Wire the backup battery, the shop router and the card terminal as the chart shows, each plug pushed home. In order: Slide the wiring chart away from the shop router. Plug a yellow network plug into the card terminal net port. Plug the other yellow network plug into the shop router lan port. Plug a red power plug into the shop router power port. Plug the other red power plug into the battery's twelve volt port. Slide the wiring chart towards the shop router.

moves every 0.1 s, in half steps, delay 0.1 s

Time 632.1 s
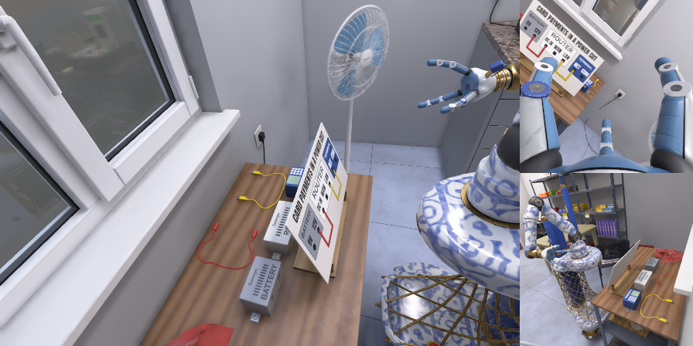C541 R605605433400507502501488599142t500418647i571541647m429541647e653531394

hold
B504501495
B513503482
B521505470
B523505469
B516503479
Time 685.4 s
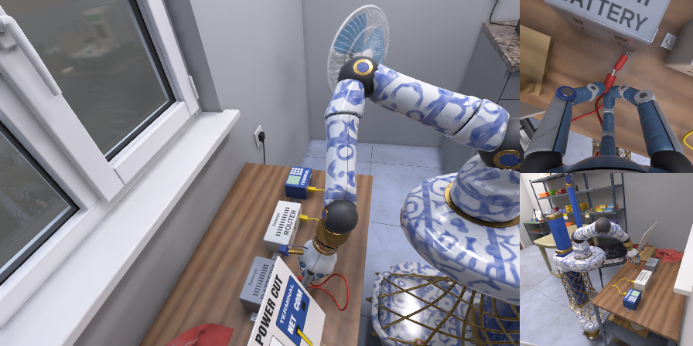C541 R500679338466594495545521587005t500489645i504510644m495508643e545573405

R494514497
R496508497t500527482i475478473m525480475
Rt500523486i479481480m521483482
R497500499
hold
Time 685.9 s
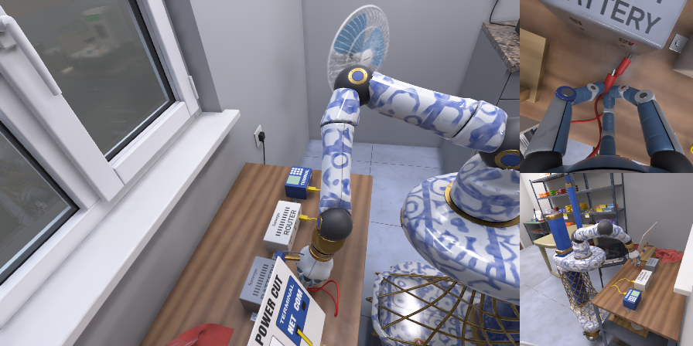C541 R498682337467594495545520587006t500489645i505510644m495508643e542577403

R500500500
Rm521483481
hold
hold
R504498512503500496500
R510494528507500492500
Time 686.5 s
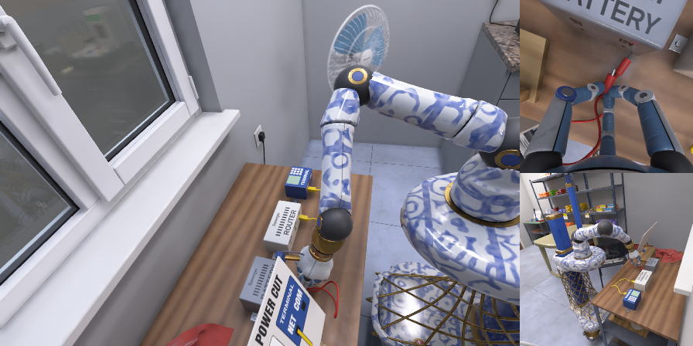C541 R498682337468594495545520587006t500489645i505510644m495508643e542577403

R519492549511500487500
R524492564515500485500
R527496574513498486500t500525484i477480477m523482479e527480526
R527500574511498490500t500528481i474478473m526480475e531484533
R527504569506498495500t500527482i475478474m525481476e532488535
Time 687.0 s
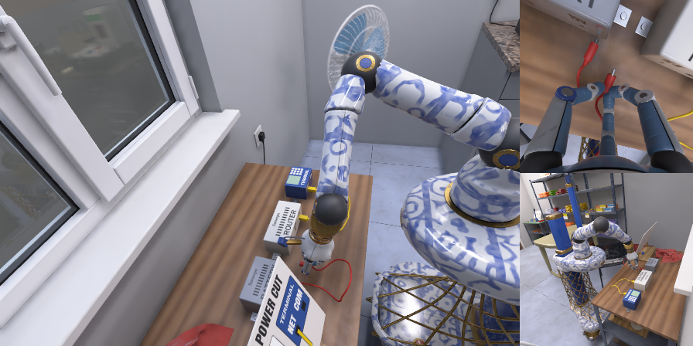C541 R504681353478597505545506589005t500489645i505510644m495508643e547571407

R524506560t500524484i478480478m522482480e532490535
R518504543t500523486i479481480m521483482
R509502527
R505502513502500499500m521483481
R504502507
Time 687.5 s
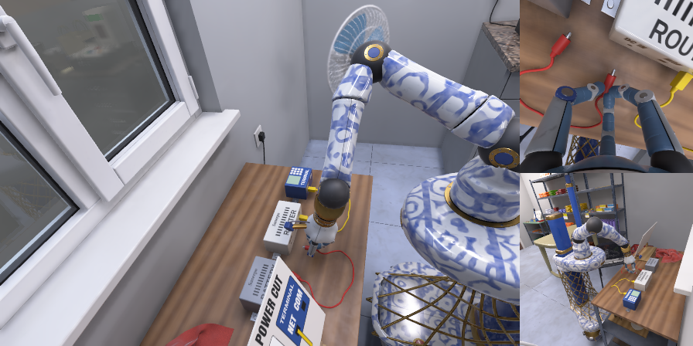C541 R509682365479598507545504589006t500489645i505510644m495508643e554569415

R502500504
hold
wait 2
R498500501
R495500503
R493500504
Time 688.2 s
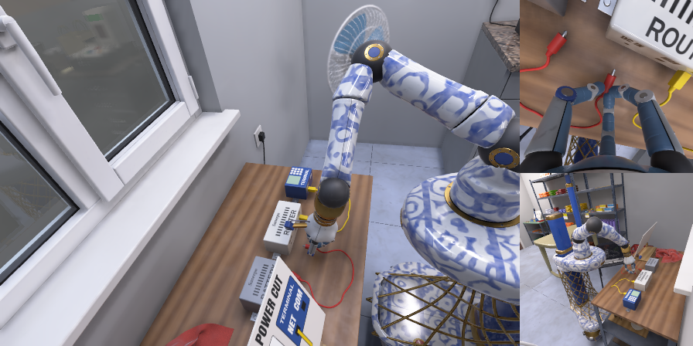C541 R509682366479598507545503589006t500489645i505510644m495508643e554569415

R491500505
R491498505
R491498505
R489500506
R489500506
